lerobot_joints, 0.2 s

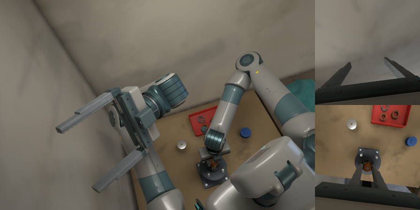R joints 83 15 -113 137 -113 79 -42, 326 -38 172, 0 0 -100, -21 -98 0, 35. L joints 91 0 -26 125 -111 -83 -166, 238 323 946, -36 88 30, -60 3 -80, 128. Torso joints 857. Camera -9 212 1379, 53 -12 -84, -45 -88 -16
{"right_j1.pos": 83.4, "right_j2.pos": 15.2, "right_j3.pos": -112.9, "right_j4.pos": 137.2, "right_j5.pos": -113.2, "right_j6.pos": 78.6, "right_j7.pos": -41.9, "right_grip.pos": 27, "left_j1.pos": 90.9, "left_j2.pos": -0.3, "left_j3.pos": -25.8, "left_j4.pos": 125.3, "left_j5.pos": -111.2, "left_j6.pos": -82.8, "left_j7.pos": -165.9, "left_grip.pos": 100, "t1.pos": 857.1}

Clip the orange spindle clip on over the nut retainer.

{"right_j1.pos": 83.5, "right_j2.pos": 15.2, "right_j3.pos": -112.8, "right_j4.pos": 137.3, "right_j5.pos": -113.0, "right_j6.pos": 78.6, "right_j7.pos": -42.0, "right_grip.pos": 55, "left_j1.pos": 90.8, "left_j2.pos": -0.3, "left_j3.pos": -25.8, "left_j4.pos": 125.3, "left_j5.pos": -111.2, "left_j6.pos": -82.8, "left_j7.pos": -165.9, "left_grip.pos": 100, "t1.pos": 857.3}
